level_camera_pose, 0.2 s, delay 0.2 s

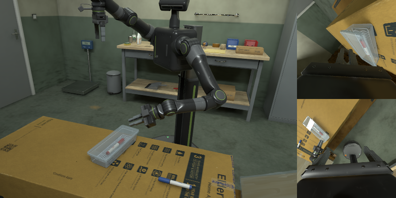R -258 146 1193, 0 100 0, -44 0 90, 110. L -76 538 971, -89 44 6, 23 57 -79, 15. Camera 1388, 1 39 92, 100 -2 0
R435537548500600500456500590110 L481635493411544506523557421015

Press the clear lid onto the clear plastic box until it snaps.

L474635484425566497527526407015
